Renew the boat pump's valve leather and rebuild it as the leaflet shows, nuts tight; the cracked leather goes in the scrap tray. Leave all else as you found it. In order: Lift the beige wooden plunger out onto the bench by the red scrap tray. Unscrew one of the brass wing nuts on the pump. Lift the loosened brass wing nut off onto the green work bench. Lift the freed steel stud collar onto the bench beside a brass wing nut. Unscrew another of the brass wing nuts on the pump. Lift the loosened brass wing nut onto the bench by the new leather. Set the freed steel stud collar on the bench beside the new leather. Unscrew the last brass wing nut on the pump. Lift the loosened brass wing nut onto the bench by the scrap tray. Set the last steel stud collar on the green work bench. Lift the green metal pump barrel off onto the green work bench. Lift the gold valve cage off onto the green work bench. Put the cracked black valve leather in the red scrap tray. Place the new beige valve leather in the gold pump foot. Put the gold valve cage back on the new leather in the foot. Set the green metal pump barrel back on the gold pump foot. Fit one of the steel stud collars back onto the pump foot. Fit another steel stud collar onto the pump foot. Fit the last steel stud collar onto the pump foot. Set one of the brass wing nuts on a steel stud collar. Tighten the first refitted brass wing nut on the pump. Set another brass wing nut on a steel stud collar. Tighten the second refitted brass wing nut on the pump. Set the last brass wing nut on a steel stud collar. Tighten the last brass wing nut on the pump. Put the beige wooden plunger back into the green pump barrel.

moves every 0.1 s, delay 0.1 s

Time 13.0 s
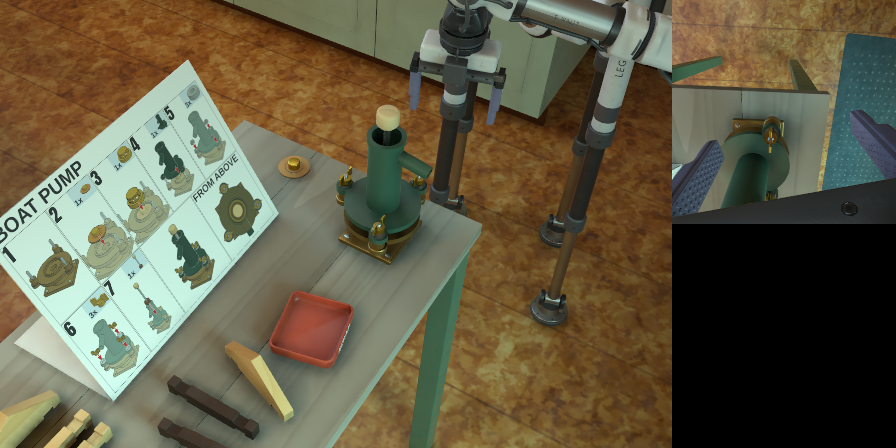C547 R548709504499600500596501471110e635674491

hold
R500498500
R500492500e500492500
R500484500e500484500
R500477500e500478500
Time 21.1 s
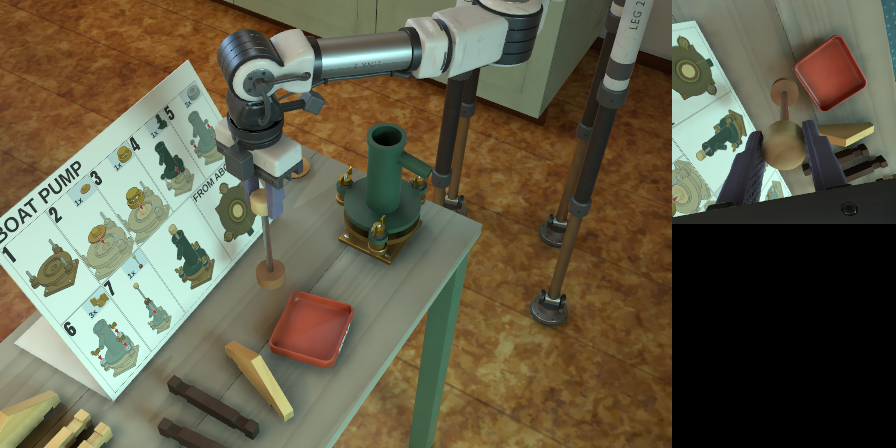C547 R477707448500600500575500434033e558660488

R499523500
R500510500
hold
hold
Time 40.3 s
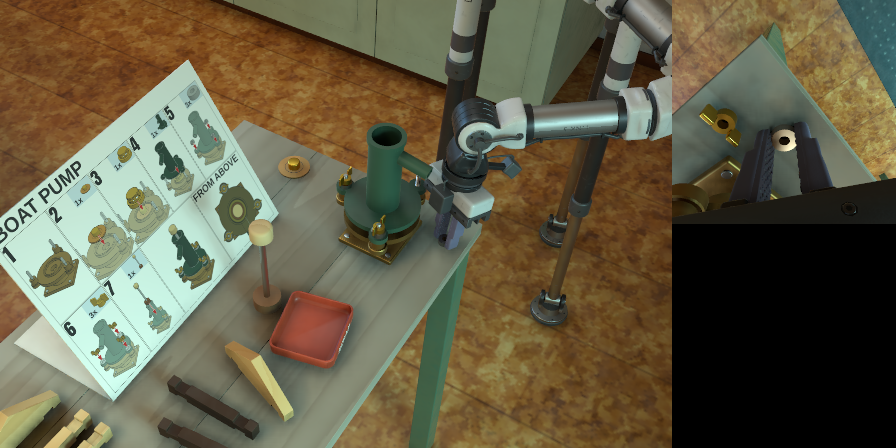C547 R548756479489599493554500416019e644687492

R500500500
hold
R500498500
R500488500
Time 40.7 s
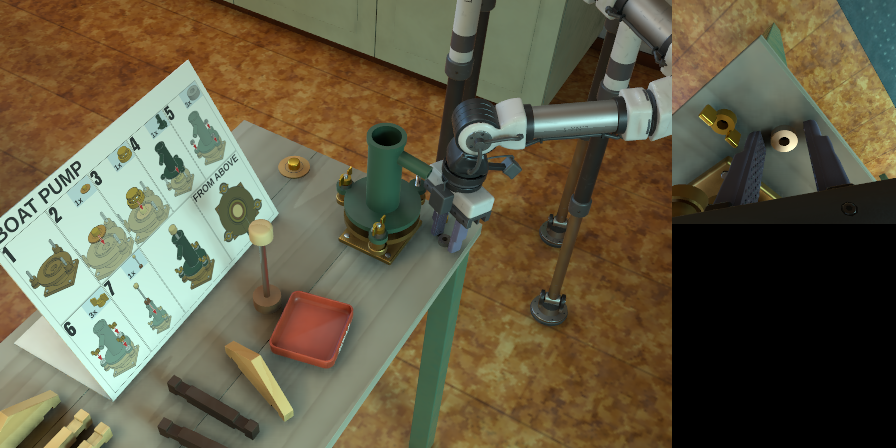C547 R548756479490599493554500416034e644687492

R500475500e501489499
R499457501500498500500e501481498
R499444503500497499500e500475497
R497437507501494499500e495468495
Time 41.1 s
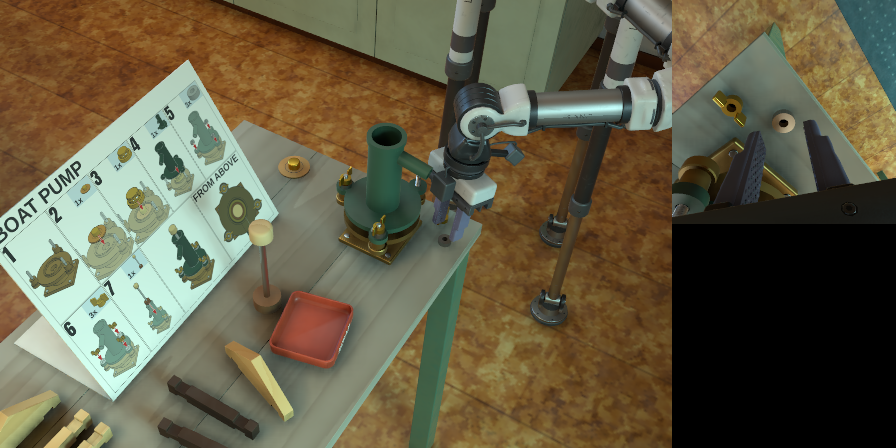C547 R548747479489599493554500416034e644682492

R495438511501489499466
R492450519501482498500
R490465524500477497500
R490484523500478497500
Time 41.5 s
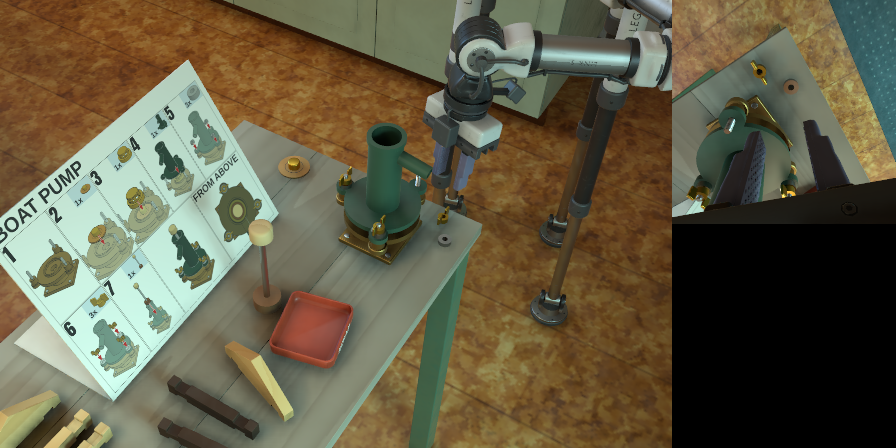C547 R546722484492599492567499425034e641669489

R491496519500481498500
R486504521499473498500
R479506525498463497500e457489485
R471508524496454496500e443488483
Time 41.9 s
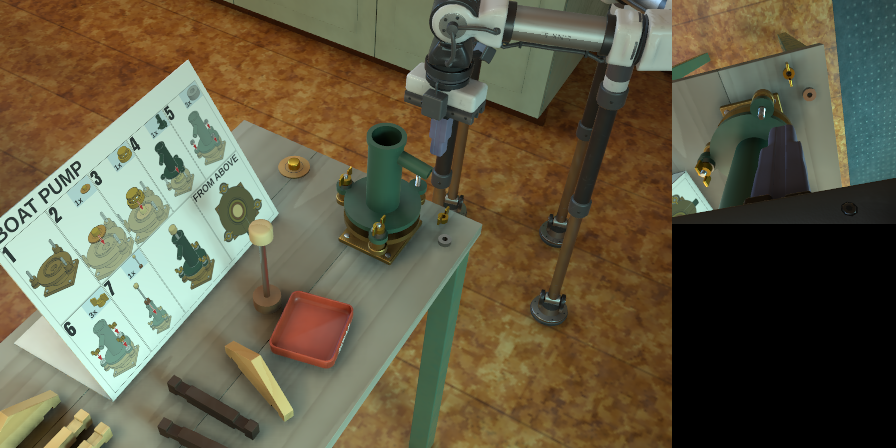C547 R541719493499600490588496452000e632662486

R465508517494450497500e436489486
R461509507492448498500
R458508499490448498500
R456508491488449498500
